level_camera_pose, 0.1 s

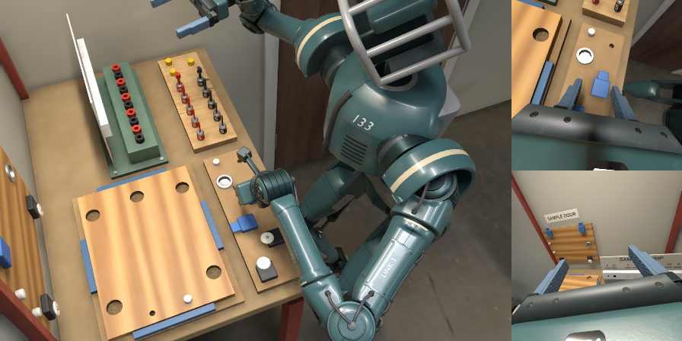R -192 694 943, -84 7 -54, -55 -5 83, 110. L -16 1011 710, -24 80 55, 91 0 41, 53. Base. Camera 1079, 0 80 60, 100 0 0
R452674486416507446445495583110 L496753427476580555591500541053 B500500500

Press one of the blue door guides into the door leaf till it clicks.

L498753431478580556593499537053
